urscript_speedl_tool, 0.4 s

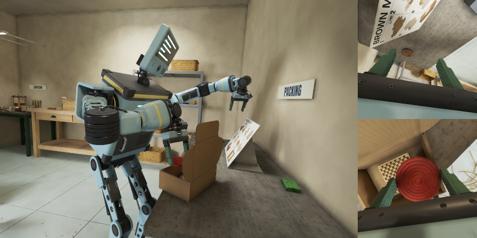R 16 257 692, 23 94 -24, -73 0 -69, 88. L 423 59 1233, -6 93 36, -99 -1 -14, 82. Base. Camera 391, 1 12 99, 100 -5 0

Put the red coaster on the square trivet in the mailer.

speedl(in_tool([-0.020, -0.153, 0.100, 0.00, 0.00, 0.00]), a=5) # right
rq_move(64) # right
speedl(in_tool([-0.001, -0.002, 0.000, 0.00, -0.01, -0.01]), a=5) # left
rq_move(64) # left
set_base([0.000, 0.000, 0.000])
